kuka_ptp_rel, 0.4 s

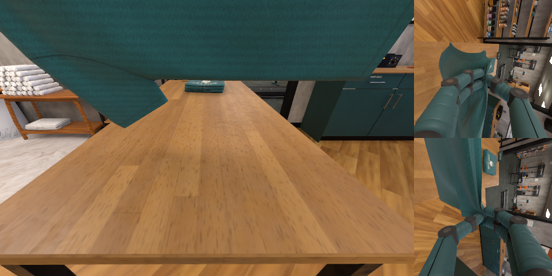R joints 109 93 -41 119 90 -94 55, 418 -287 551, 82 1 -57, 57 -1 82, 0, tips 0 -8 145, 12 9 147, -12 8 147. L joints 126 101 -65 115 -87 86 46, 427 331 556, 81 1 -58, 58 -1 81, 0, tips 0 11 146, 12 -7 147, -12 -7 146. Torso joints 483. Base. Head 0 30. Camera 199 0 243, 87 0 -50, 0 -100 0

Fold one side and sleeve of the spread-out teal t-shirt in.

R: PTP_REL {A1 -0.18, A2 -0.30, A3 -0.23, A4 -0.35, A5 -0.33, A6 0.16, A7 -0.18}
L: PTP_REL {A1 -0.23, A2 -0.31, A3 -0.21, A4 -0.36, A5 -0.23, A6 -0.23, A7 -0.12}
L: GRIP(0.0)
SET_base({forward -109.0, left 0.0, turn_left 0.11})
